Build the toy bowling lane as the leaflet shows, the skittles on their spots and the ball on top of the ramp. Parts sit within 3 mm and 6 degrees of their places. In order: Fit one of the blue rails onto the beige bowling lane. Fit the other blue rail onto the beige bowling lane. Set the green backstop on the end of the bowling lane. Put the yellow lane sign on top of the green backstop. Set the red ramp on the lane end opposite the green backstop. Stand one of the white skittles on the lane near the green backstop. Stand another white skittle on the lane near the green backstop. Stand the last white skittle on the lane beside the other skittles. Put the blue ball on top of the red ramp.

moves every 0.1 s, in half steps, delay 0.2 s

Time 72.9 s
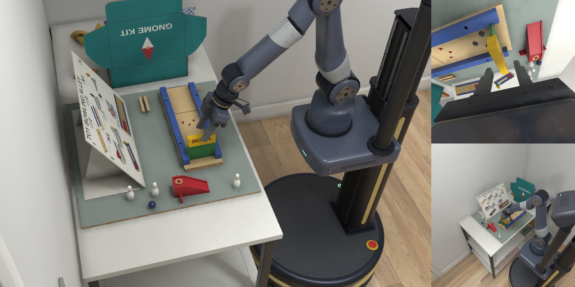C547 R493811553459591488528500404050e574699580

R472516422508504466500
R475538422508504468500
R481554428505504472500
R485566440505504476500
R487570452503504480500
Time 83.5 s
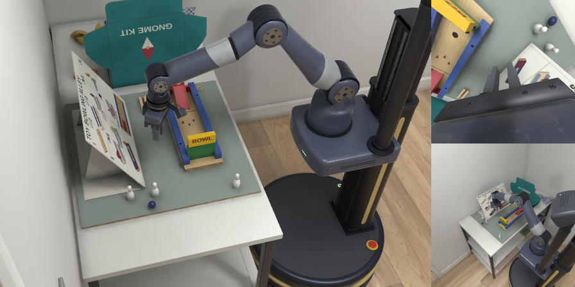C547 R460812549495600498472496404019e539721572

R460510403501460506500
R450522411502460508500
R445534426502462508500
R446544448501470506500
R457546469499478507500
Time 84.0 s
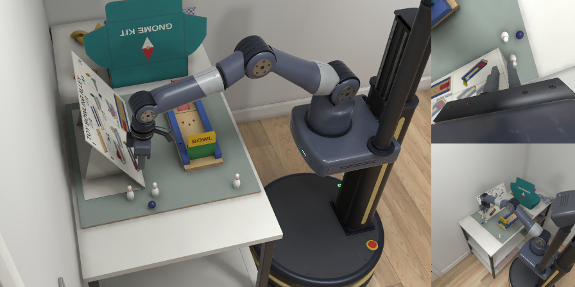C547 R448815519490599497513498401019e530737558

R475542484498488505500
R488526495499494503500
R496512500
hold
hold
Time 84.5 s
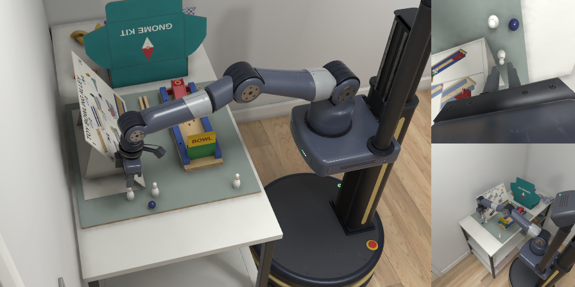C547 R441825512487599496528499404019e523756552

hold
hold
hold
R502498503
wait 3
R502512503500502500500
R500526504
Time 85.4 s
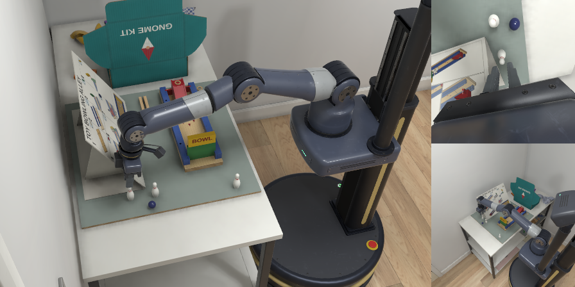C547 R440826513487599496528499404019e523756553

R500534504501502502500
R501530502
R503520501
R501510502
hold
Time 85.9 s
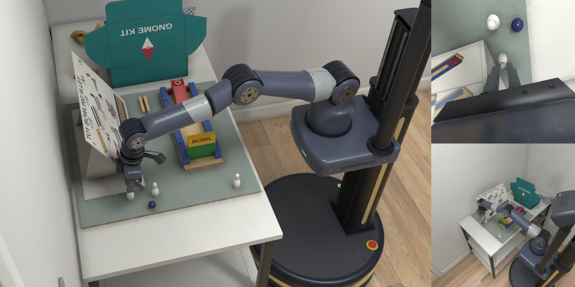C547 R440833513486599496526500404019e523758552

hold
R503498501500500500481
hold
hold
hold
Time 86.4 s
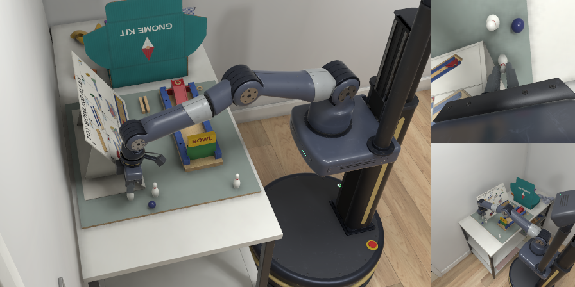C547 R440834513486599497526500404011e523758552

R501494502
R504478503
R508460502498498501500
R523442503498492501500
R538430506499486498500
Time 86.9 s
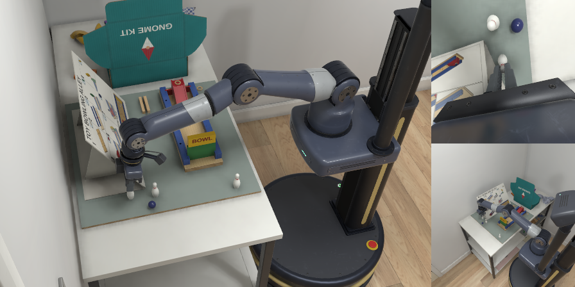C547 R441831513486599496526500404010e523757552

R553426514502480499500
R566430523502474499500
R570440539502470499500
R568448556502466499500
R562464573503466501500
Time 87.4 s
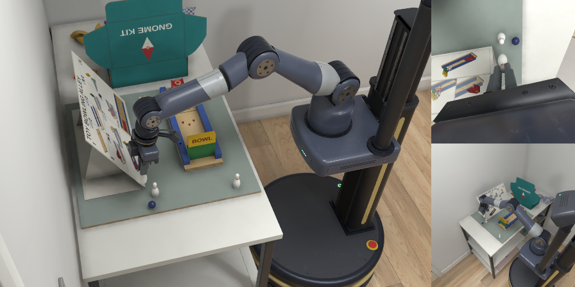C547 R453814516487599494543500410010e532736556

R552476585504466500500
R544488595504466500500
R538496598504466500500
R537502599504466500500
R537508596504468500500
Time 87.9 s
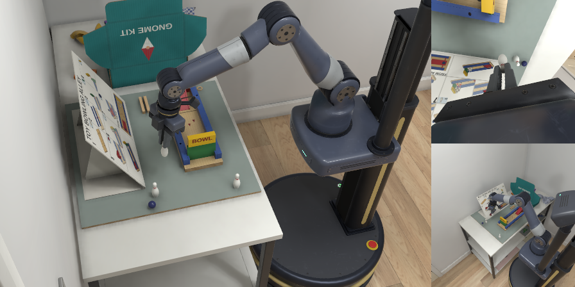C547 R467807538488599493570503428010e546716568

R544516592504466500500
R553524583502466499500
R566534569501464497500
R576542549498464497500
R577552523495468496500
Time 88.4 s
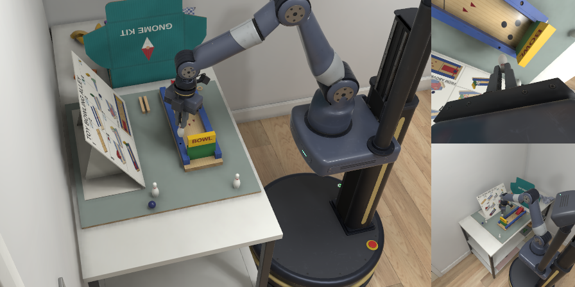C547 R479811562491599492588504454010e554708580

R571558504495474496500
R549554493496484497500
R526542490497492499500
R510524494
R503508498
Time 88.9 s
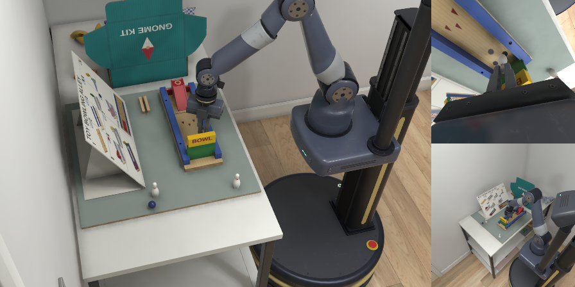C547 R495824566496599487597501475010e556706583

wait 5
R500498500
hold
hold
hold
R502504499
R501508497
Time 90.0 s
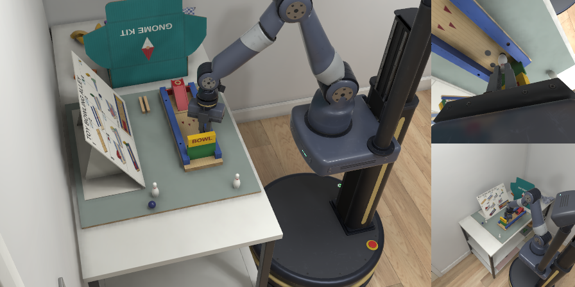C547 R496827565496599487597501476010e555707582

R501510497
R502508499
R503506501
R501502502499500498512
hold
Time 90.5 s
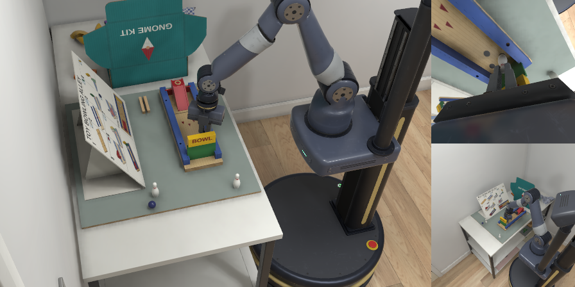C547 R496830564496599487597501476010e554708582

hold
hold
R501496502
R502482503501498502500
R504466507503496501506
R511450516504492500500
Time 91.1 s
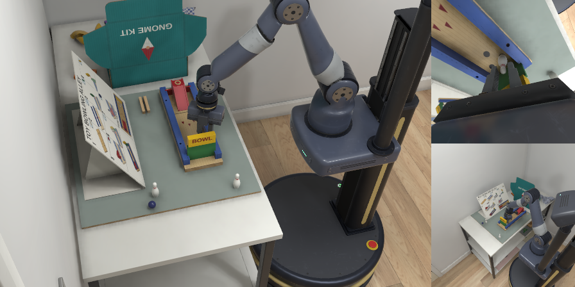C547 R496830565497599486597500476022e553708582

R521438525509486500500
R536432512512482500500
R550434488513482499500
R559448458511484499500
R560466435508486498500
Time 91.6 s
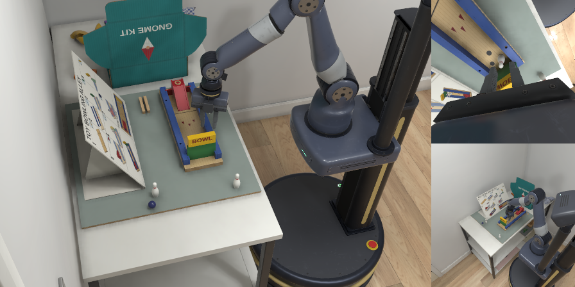C547 R500816568497600492599501486028e565702583

R554490417505488497500
R545506408503490496500
R538522408501494497500
R534534410502496499500
R532550414
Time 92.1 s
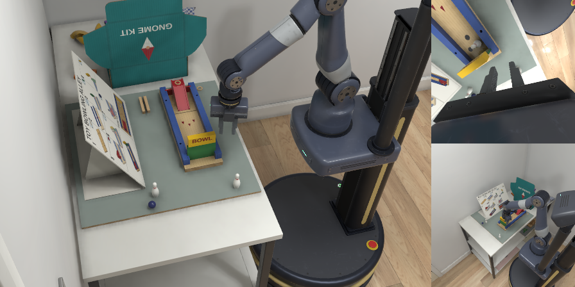C547 R515809550499600499600501498028e576698578

R524560425499498498500
R516558450497498499500
R507548476
R503526494
R502510499
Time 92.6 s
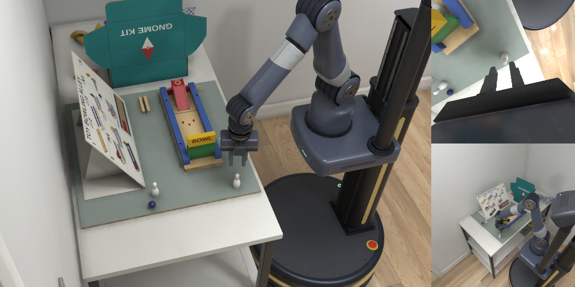C547 R523821530500600501600500501028e570703565

R501500502
hold
hold
hold
R501514502
R501528502
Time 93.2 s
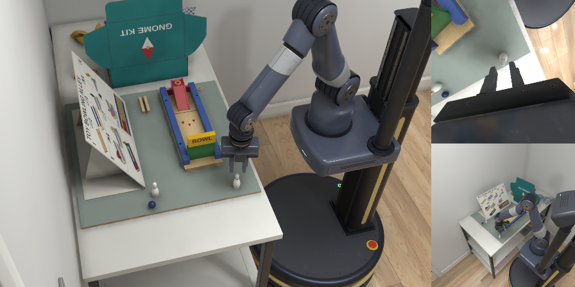C547 R523826528500600500600500501028e568704563

R501534502
R501534502
R501524502
R501512502
hold
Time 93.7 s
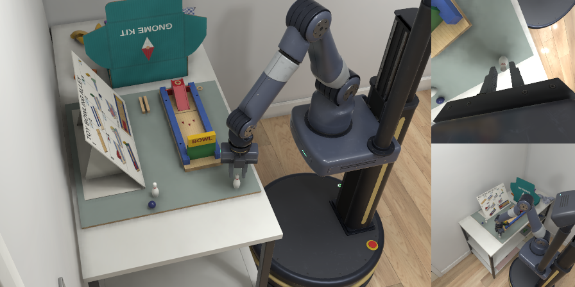C547 R523833528500600500600500501028e564707560

hold
R501498502500500500472
hold
hold
hold
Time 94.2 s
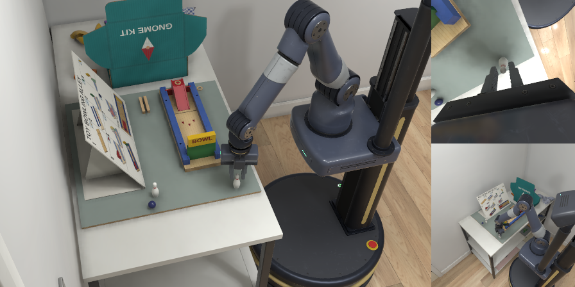C547 R523834528500600500600500501021e563708560

hold
hold
R500496500
R499480503
R497458506
R489434518
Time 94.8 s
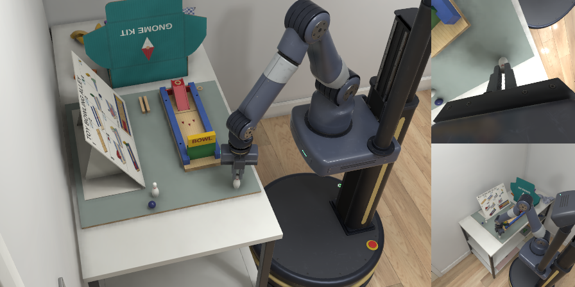C547 R523834528500600500600500501009e563708560

R480420530
R472416543
R466418549
R462424555
R457430558
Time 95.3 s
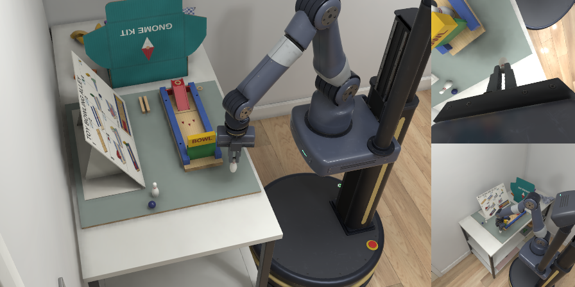C547 R520819532500600500600500501009e571701569

R451440564
R447450569
R442466573
R438484574
R435514568503498501500
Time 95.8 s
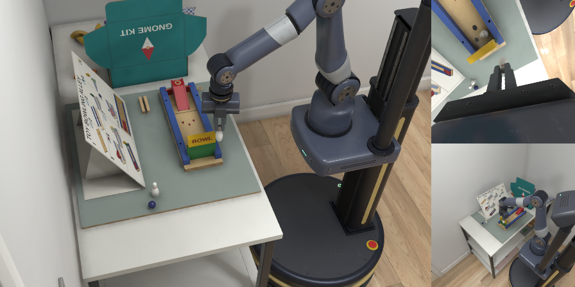C547 R506799550500600500600500501009e574699578

R438542557
R449568535
R460584515
R476592495
R487590484498500501500
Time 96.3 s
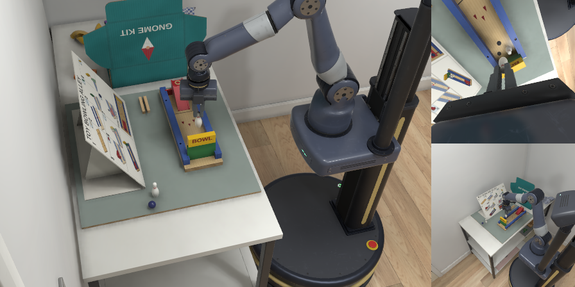C547 R490805566501600500600499502009e561704581

R495572482
R499550487
R503526494
hold
hold
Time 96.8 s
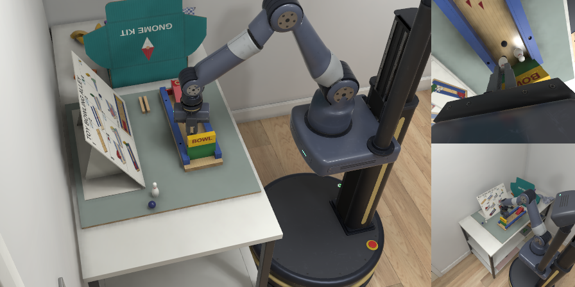C547 R486826563500600500600500502009e548712577

R501498502
R501500502
R502504499
R503508498
R502508499
R501508502
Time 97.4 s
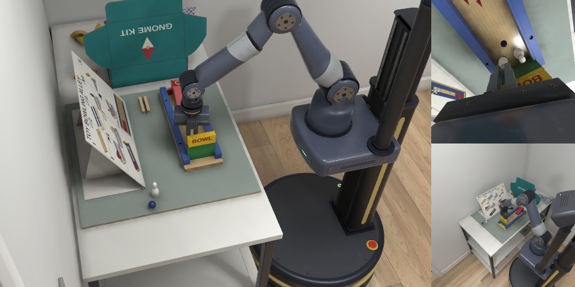C547 R486828562500600500600500502009e547713577

R501504502
R503500501500500500512
hold
hold
hold
